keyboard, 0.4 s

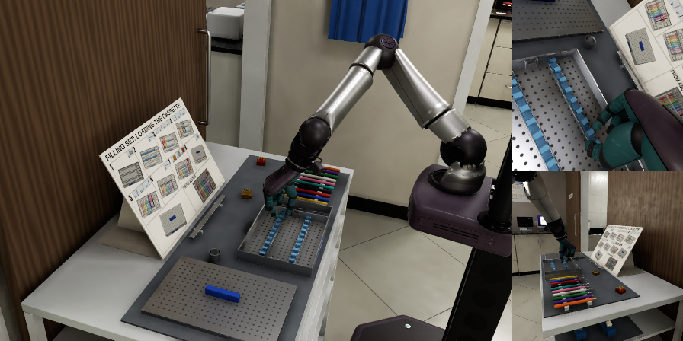R 106 720 1078, 19 98 4, -96 20 -19, 7, tips 15 31 124, 16 63 125, 7 43 74, -10 40 66, -21 39 60. Base. Camera 1646, 2 48 88, 100 -5 0

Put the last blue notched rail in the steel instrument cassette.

> d12 r1 w17 q16 l1
